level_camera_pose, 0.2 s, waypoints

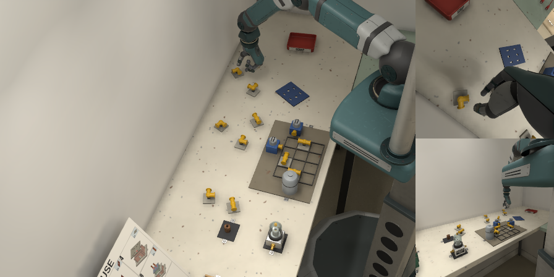R 7 1439 1535, -56 81 21, 75 59 -29, 11, tips 15 28 125, 16 65 125, 6 43 74. Base. Camera 2315, -7 77 64, 100 9 0
R502860634444581521575559471011t500500500i500500500m500500500 B500500500

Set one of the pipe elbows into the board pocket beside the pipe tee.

R499861639445580523574560470011
